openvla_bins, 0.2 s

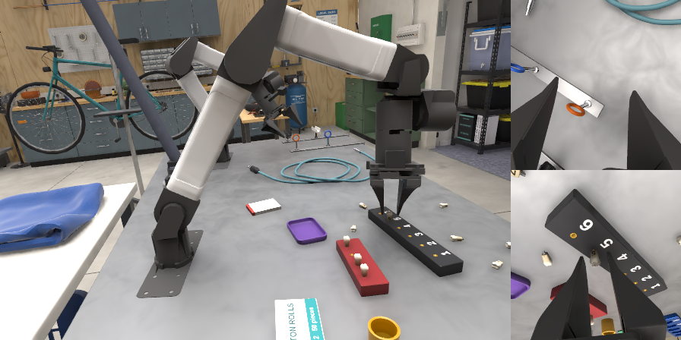R 253 72 594, 3 99 10, 95 1 -33, 24. L 125 -143 1098, 59 81 2, -79 58 -21, 75. Camera 326, -9 -94 -32

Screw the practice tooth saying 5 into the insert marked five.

127 128 128 129 134 130 81 128 128 128 128 128 128 255
